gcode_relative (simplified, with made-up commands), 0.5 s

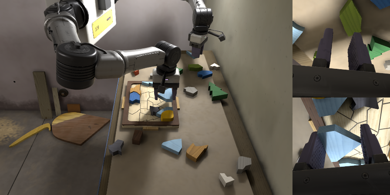R 456 -263 79, 1 0 -100, -96 -28 -1, 55. L 523 85 94, 0 0 -100, -23 -97 0, 27. Base. Camera 622 -1013 653, -24 75 -61, 95 30 0

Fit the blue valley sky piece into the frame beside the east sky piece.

T1 G91 G1 X-0.2 Y-0.7 Z-11.9 A-0.1 B0.4 C0.2 S49.5
